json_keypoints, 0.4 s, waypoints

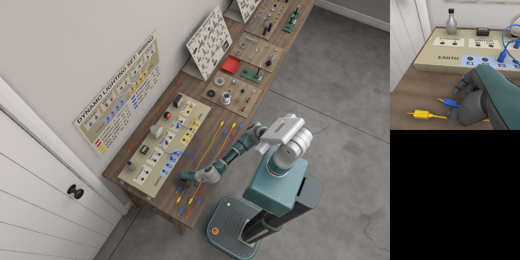R 409 105 -3, 13 57 -81, 98 -20 2, 12, tips 15 27 125, 15 66 126, 6 43 74, -10 40 65, -22 39 59. Base. Camera 161 444 1482, 21 -41 -89, -87 -49 2
{"arm": {"points": [393.2, 36.0, 94.6, 392.8, 107.7, -3.0, 424.5, 101.3, -2.5], "thumb": [14.5, 27.5, 124.7], "index": [14.8, 66.5, 125.7], "middle": [6.1, 43.2, 74.1], "ring": [-10.1, 39.9, 65.5], "little": [-21.6, 38.8, 59.2]}, "base": [0.0, 0.0, 0.000]}

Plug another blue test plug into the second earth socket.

{"arm": {"points": [393.0, 36.5, 78.7, 393.5, 107.9, -19.0, 424.9, 101.1, -18.6], "thumb": [14.7, 27.5, 124.7], "index": [14.6, 66.0, 125.7], "middle": [6.0, 43.4, 74.4], "ring": [-10.1, 39.9, 65.7], "little": [-21.4, 38.8, 59.1]}, "base": [0.0, -0.1, 0.000]}
